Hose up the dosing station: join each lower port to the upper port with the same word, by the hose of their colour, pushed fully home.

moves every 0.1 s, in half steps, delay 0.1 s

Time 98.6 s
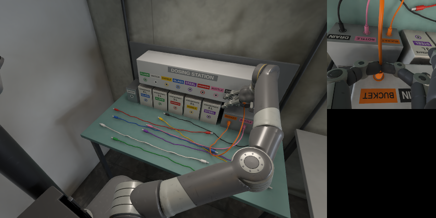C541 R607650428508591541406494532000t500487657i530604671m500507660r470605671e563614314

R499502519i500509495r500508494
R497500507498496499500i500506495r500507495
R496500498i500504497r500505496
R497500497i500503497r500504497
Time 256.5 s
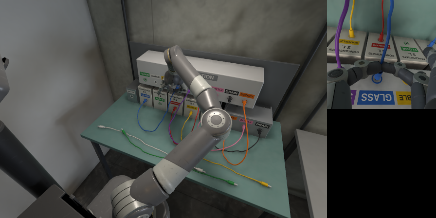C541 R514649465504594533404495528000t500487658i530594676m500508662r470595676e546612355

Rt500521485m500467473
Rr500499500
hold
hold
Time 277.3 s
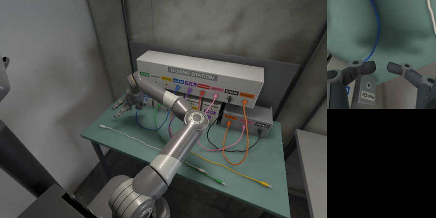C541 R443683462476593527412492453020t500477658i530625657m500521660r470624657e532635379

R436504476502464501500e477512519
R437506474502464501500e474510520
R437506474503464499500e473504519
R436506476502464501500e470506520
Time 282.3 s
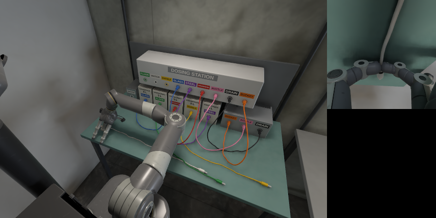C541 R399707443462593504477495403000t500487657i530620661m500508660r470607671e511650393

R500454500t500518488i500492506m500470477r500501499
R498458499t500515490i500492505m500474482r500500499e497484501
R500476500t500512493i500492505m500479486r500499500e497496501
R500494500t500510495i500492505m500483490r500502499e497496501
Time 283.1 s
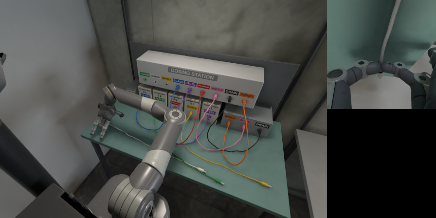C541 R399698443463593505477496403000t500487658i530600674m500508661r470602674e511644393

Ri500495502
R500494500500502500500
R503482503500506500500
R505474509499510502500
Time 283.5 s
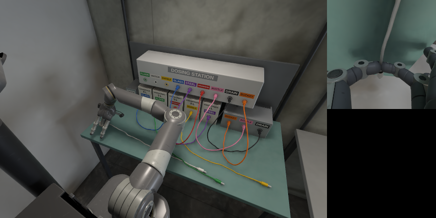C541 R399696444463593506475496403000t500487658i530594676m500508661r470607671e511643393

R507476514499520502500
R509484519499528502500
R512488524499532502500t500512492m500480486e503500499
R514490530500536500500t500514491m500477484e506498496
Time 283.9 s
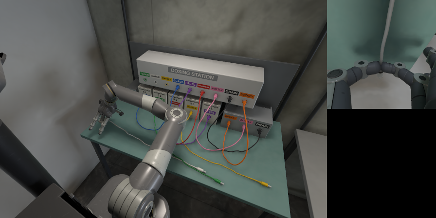C541 R401692447463592511460495408000t500487658i530594676m500508661r470607671e512641392

R515490532502538501500t500516489m500474481e506494496
R515490532502538501500t500518488m500472478e503496499
R517492531501538503500t500520486m500469475
R517494533501538503500m500468474
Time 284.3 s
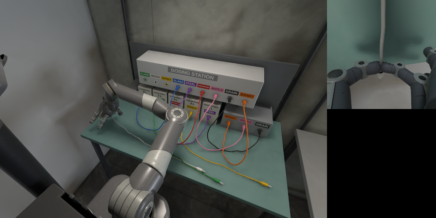C541 R404690454467592522435495424000t500487658i530594676m500508661r470607671e512641392

R517494533502536501500t500520486
R517492533502536501500e496492500
R517494533502538501500e490498504
R516494535503538499500
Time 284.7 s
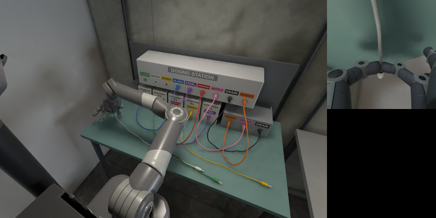C541 R409689463474591532414494449000t500487658i530594676m500507661r470607671e511639392

R516496535503536499500
R516496535502536501500
R518496536504538502500
R518498536503538499500e478492506
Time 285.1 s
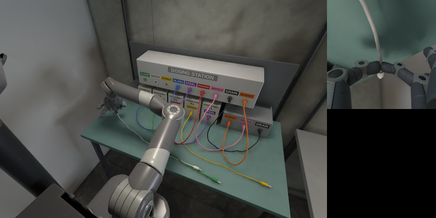C541 R413688471484590540403494475000t500487658i530594676m500507661r470607671e508636393

R518498536503538499500e473492508
R519498538503538499500e473494508
R519498538503536499500
R519502538503536499500
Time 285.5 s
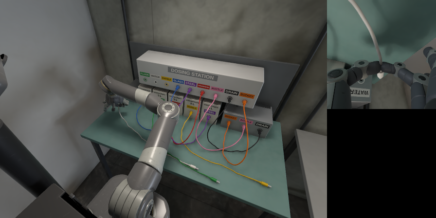C541 R417688480497590544400494504000t500487658i530594676m500507661r470607671e501634395

R520502541503536499500
R521508543503532499500
R523518549503522499500e468512510
R522526550503514499500e475524509
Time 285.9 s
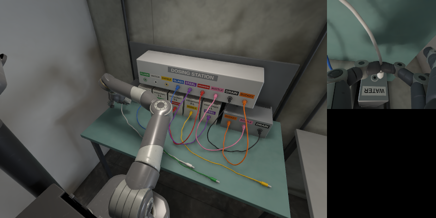C541 R422690490508589544404495527000t500487658i530594676m500507661r470607671e494634397

R519528543502508501500t500518487i500499501m500471477
R512522529t500517489m500473480
R507510514m500472479
R501502503501500498500t500514491i500497501m500477484r500498501
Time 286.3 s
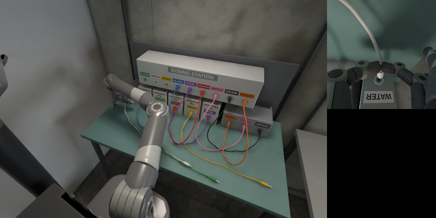C541 R425695496509589544405494531000t500487658i530594677m500507661r470607671e491638398

Rt500511493i500497501m500482488
Rt500510494i500499500m500483489r500499500
Ri500501499r500499501
Ri500502499r500497501
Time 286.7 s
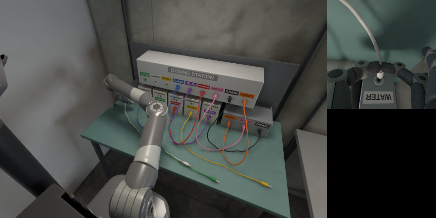C541 R425695496510589544405495531000t500487659i530591678m500507661r470605672e490637398

Ri500502499
R505496504499500502500i500502499r500499500
R511492511497500503500r500497502
R511492515r500495502
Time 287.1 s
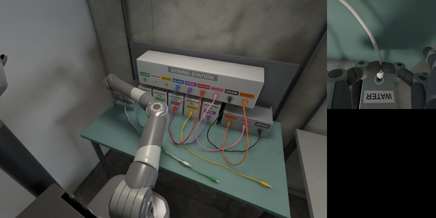C541 R426694497509590543405494531000t500487659i530594676m500507661r470603673e490637398

R506498516r500496502
R505504515
R506506518r500497501
R502504516r500497501
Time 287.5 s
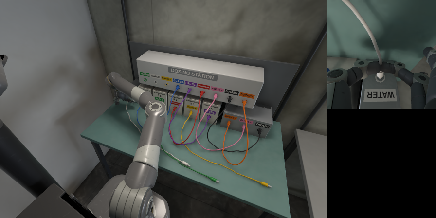C541 R428694501509590543405494531000t500487659i530594676m500508661r470598675e488638399

R495500513
R496498514t500513492i500501500m500480486r500499500
R503498514t500515490m500477483
Rt500516489m500474481
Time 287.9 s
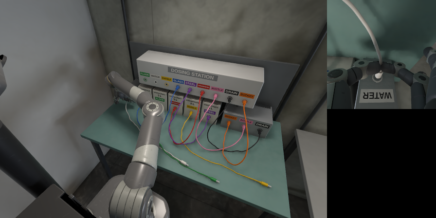C541 R426694503508590543405494531000t500487658i530595676m500508661r470595676e485638399

Rt500518488m500471478
R503500503500500500500t500520486m500469475
R503498503t500521485m500468473
hold
R506500507
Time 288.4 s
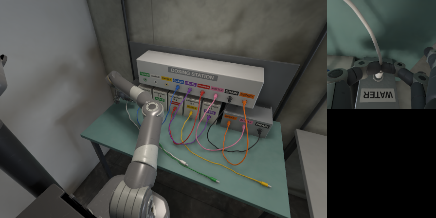C541 R427694503509590543405494531000t500487658i530595676m500508661r470595676e485638399

R510500513
R516502520m500468474e495510502
R521502522e497512503
R524502525
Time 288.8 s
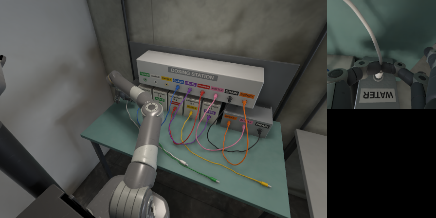C541 R427695504508590542405494530000t500488658i530595676m500508661r470595676e485639399

R527502529
R524504525
R527500524t500520486
hold
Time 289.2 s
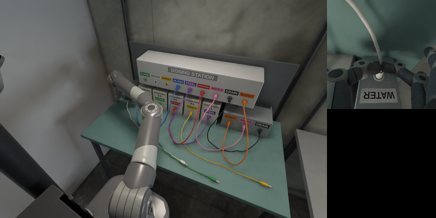C541 R428695505508590542405494530000t500488658i530595676m500508660r470595676e484639399

hold
R517500516
R510500508
R504498502
R497498497
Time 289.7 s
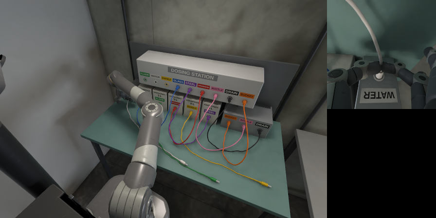C541 R428695505508590543405494530000t500488658i530595676m500508661r470595676e485639399

R499498497
R498498499
hold
R498500499
hold
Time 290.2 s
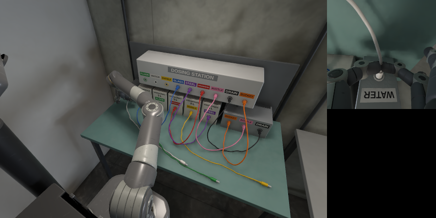C541 R428695505509590543405494531000t500487658i530595676m500508661r470595676e485638399

R501500503t500514490i500507496m500477482r500508496
R502500505t500500497i500517491m500497494r500517491
Rt500491501i500522487m500511499r500523487
R503498503t500489501i500522485m500514499r500517489
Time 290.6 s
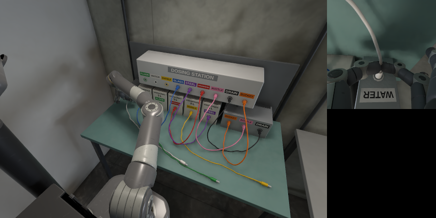C541 R427695505509590543405494531000t500486657i530606671m500508660r470606671e484638399

R502480501t500489501i500514489m500514500r500514489
R502462494t500494500i500509493m500507501r500505496e500484500
R508456480500504500500t500499500m500501501r500504496e514480497
R519462465500508500500t500501500r500505496
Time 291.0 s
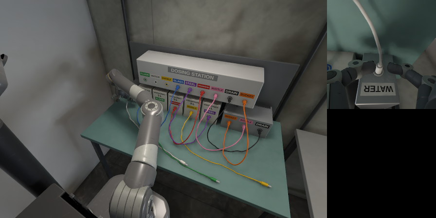C541 R428689504509590543405494531023t500476658i530624658m500522660r470620661e486635399

R535468443497514501500r500504496
R548472422497520503500e576470480
R555476415497522503500r500502498e582476474
R558478414497522501500e578472470
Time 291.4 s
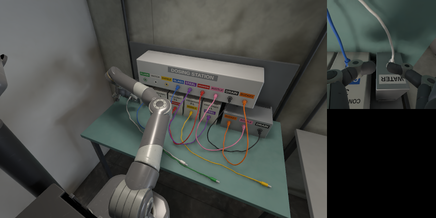C541 R434683492512590542409494540020t500477658i530625657m500521660r470623658e497630396

R558480412497522501500e573470465
R558478412497524503500e567470463
R558480412495524502500e564474462
R558480412496522500500e560476460
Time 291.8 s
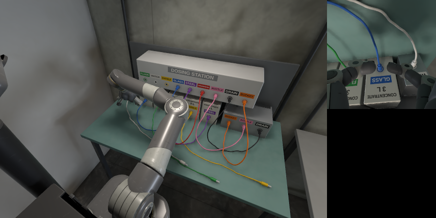C541 R449678470517591538418492557020t500477658i530625657m500521660r470624657e518623385

R558482412496522500500e560476456
R558482412495524502500e556478454
R560482412497524503500e556478450
R560484412497522501500e555482447
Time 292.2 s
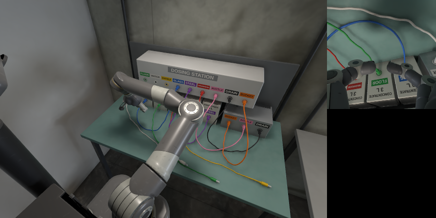C541 R461673451522591534429491570020t500477658i530625657m500521660r470624657e532619374

R562484413496522500500e553486446
R562486413496524500500e549486445
R562486413497524501500e550486438
R562488413497524501500e549490434
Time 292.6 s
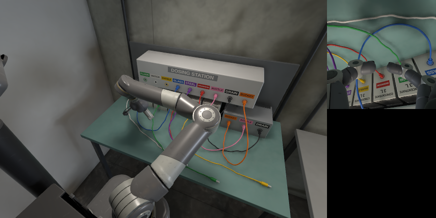C541 R473671434526592530440491579020t500477658i530625657m500521660r470624657e541617365

R563488416497524503500e546492432
R563490416497524501500e545494428
R566492415496526500500e542496424
R568494416496526500500e540500419
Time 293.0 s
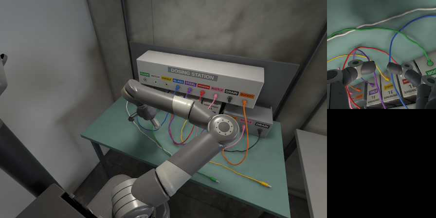C541 R489668412530592524457490590020t500477658i530625657m500521660r470624657e554616344

R569498418497526501500e538504414
R570502421497526501500e533504410
R572506422496526500500e531506405
R573508424496526500500e527510399
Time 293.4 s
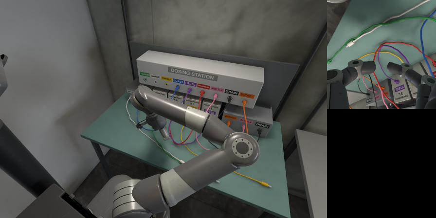C541 R504668394532593517475491596020t500477658i530625657m500521660r470624657e563618323

R576514428497528501500e520514396
R578518428496528498500e516516394
R580524432496528498500
R579528435496528498500
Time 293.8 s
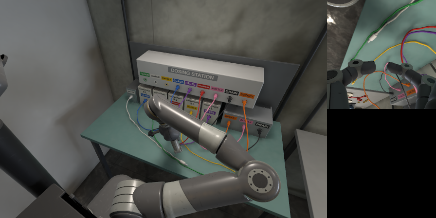C541 R520671377535593509496492600020t500477658i530625657m500521660r470624657e566622299

R580530438496528500500e495518398
R581534441496528498500e490522405
R581544447497530497500e488522415
R576552454497528497500
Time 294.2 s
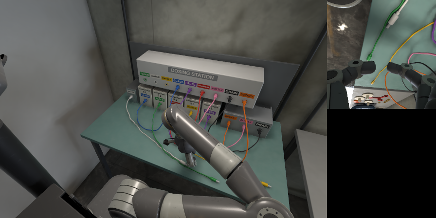C541 R538679363536593499517494598020t500477658i530625657m500521660r470624657e564627278

R568560468497524497500e486504444
R555566477497520497500
R533558488499512497500
R514546497
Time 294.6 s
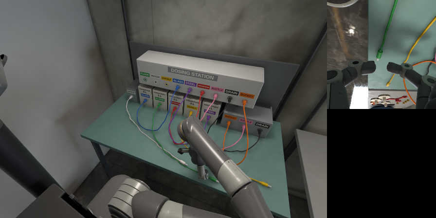C541 R552692356536593491534496594020t500477658i530625657m500521660r470624657e562630269

R504524500
R502508501500500500500
R500500500
hold
